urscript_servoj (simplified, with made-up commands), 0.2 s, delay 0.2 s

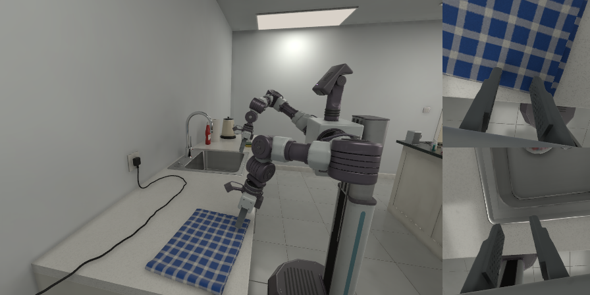R joints 127 35 -113 119 -69 12 -14, 499 -169 1041, 25 5 -97, 13 -99 -2, 36. L joints 133 77 -131 121 -73 -2 -55, 430 419 942, 27 -3 -96, -12 -99 0, 40. Torso joints 692. Camera 367 1038 1387, 20 -94 -26, -98 -21 1
right: servoj([2.2206, 0.6081, -1.9739, 2.0815, -1.2123, 0.2050, -0.2407])
right: rq_move(167)
left: servoj([2.3200, 1.3500, -2.2950, 2.1203, -1.2758, -0.0277, -0.9628])
left: rq_move(157)
set_torso([0.692])

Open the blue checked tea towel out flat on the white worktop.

right: servoj([2.2141, 0.6093, -1.9765, 2.0832, -1.2091, 0.1975, -0.2410])
left: servoj([2.1175, 1.3525, -2.1755, 2.1159, -1.2166, -0.0951, -0.9643])
set_torso([0.695])
